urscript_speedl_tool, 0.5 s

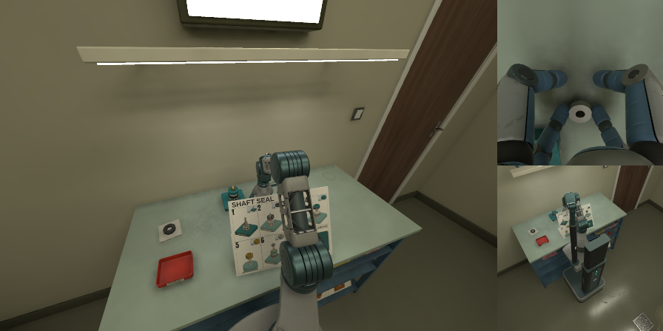R 74 707 644, 0 100 0, -45 0 -89, 52, tips 0 -36 158, 36 0 158, 0 35 157, -34 0 157. Base. Camera 727, 0 56 83, 100 0 0

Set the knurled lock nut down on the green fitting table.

speedl(in_tool([0.000, 0.000, -0.056, 0.00, 0.00, 0.00]), a=5)
rq_move(167)
set_thumb([0.000, 0.000, 0.000])
set_index([0.000, 0.000, 0.000])
set_middle([0.000, 0.006, 0.002])
set_ring([-0.007, 0.000, 0.002])
set_base([0.000, 0.000, 0.000])
